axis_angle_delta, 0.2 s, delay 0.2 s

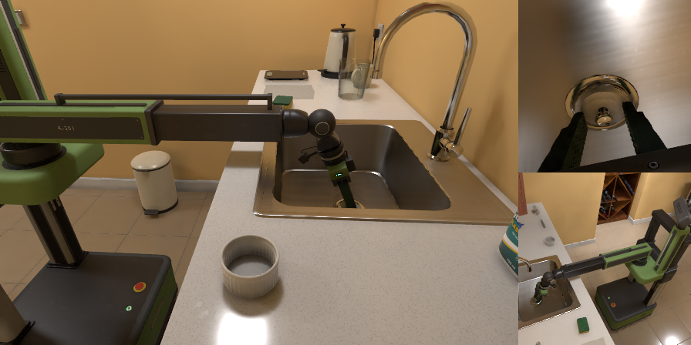R 971 1 27, 39 0 -92, 0 100 0, 45. Camera 782 -747 555, -8 86 -51, 100 8 -2

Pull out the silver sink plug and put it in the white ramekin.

position: 0.0 0.0 0.0; gripper: 0.3
